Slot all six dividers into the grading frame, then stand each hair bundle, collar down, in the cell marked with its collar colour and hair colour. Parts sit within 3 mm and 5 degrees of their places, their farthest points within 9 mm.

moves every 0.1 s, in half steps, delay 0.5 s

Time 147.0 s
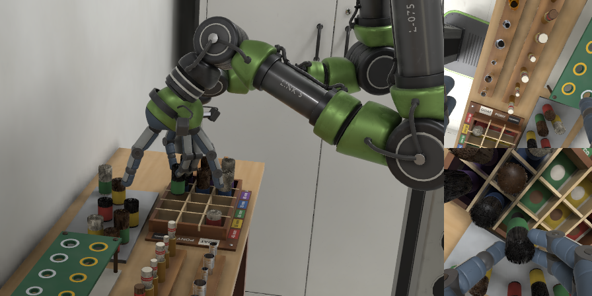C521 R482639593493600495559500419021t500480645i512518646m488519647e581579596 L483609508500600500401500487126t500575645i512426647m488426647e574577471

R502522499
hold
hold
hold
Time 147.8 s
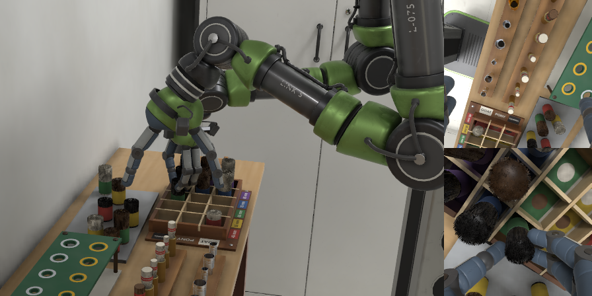C521 R482647593493600495559500419021t500480645i512518646m488519647e580579596 L483609508500600500401500487126t500575645i512426647m488426647e574577471

Rt500497500i500504500m500504500
Rt500496500i500505500m500504500
hold
Rt500499500m500503500
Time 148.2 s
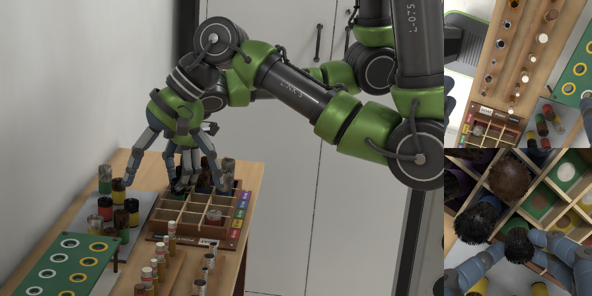C521 R482647593493600495559500419023t500479645i512519646m488519647e580579596 L484609508500600500401500487126t500575645i512426647m488426647e574577471

R502494499
R502476499t500499500
R497456493
R480456461502498499500
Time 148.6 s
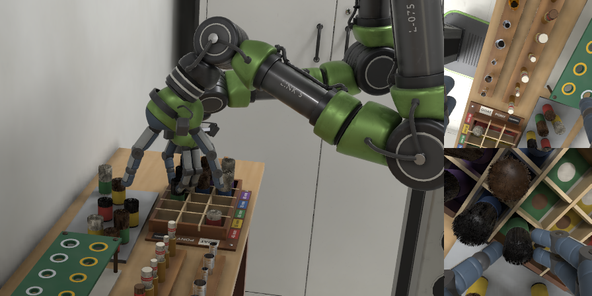C521 R482648593493600495559500420032t500475645i512524646m488524647e580579596 L483609508500600500401500487126t500575645i512426647m488426647e574577471

R459470426503496497500
R441486397505494496500
R434492384504492494500
R432494379504492494500
R433494378502494495500
